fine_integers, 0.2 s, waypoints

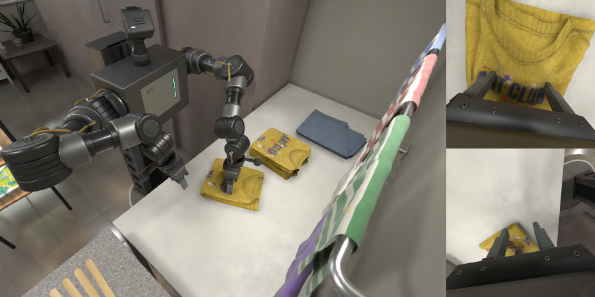R 411 -251 954, 8 20 -98, -99 15 -6, 50. L 539 -68 843, 0 -1 -100, 26 -97 1, 100. Base. Camera 788 -611 1649, -34 61 -72, 85 53 4
41072,-25060,95395,-19297,22229,1395,5034,53934,-6780,84290,31083,4046,26,10031,0,0,0

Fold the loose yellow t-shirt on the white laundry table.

41091,-25063,95369,-19298,22231,1403,5034,54695,-6440,84172,31371,1736,-60,10035,0,0,3
